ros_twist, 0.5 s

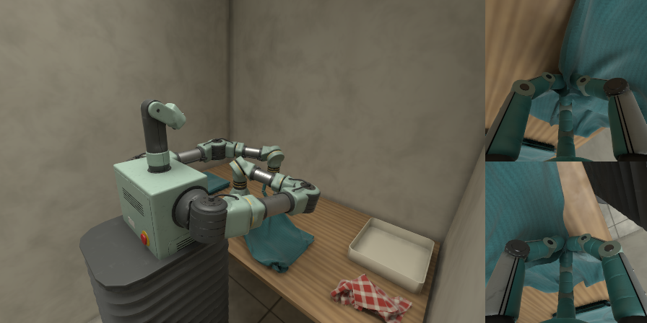R 354 -21 941, 0 0 -100, -50 87 0, 3, tips 0 -11 144, 7 4 143, -8 5 143. L 585 -22 940, 0 0 -100, -50 -86 0, 5, tips 0 12 144, 7 -4 144, -9 -6 144. Base. Camera -254 -624 1531, 67 65 -36, 70 -71 2

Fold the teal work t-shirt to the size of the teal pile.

right_twist: {linear: {x: -0.001, y: 0.001, z: 0.132}, angular: {x: 0.00, y: 0.00, z: 0.00}}
right_gripper: {position: 0.015}
right_thumb: {thumb_x: 0.000, thumb_y: 0.000, thumb_z: 0.000}
right_index: {index_x: 0.000, index_y: 0.000, index_z: 0.000}
right_middle: {middle_x: 0.000, middle_y: 0.000, middle_z: 0.000}
left_twist: {linear: {x: 0.001, y: 0.001, z: 0.132}, angular: {x: 0.00, y: 0.00, z: 0.00}}
left_gripper: {position: 0.018}
left_thumb: {thumb_x: 0.000, thumb_y: 0.000, thumb_z: 0.000}
left_index: {index_x: 0.000, index_y: 0.000, index_z: 0.000}
left_middle: {middle_x: 0.000, middle_y: 0.000, middle_z: 0.000}
cmd_vel: {linear: {x: 0.000, y: 0.000}, angular: {z: 0.000}}
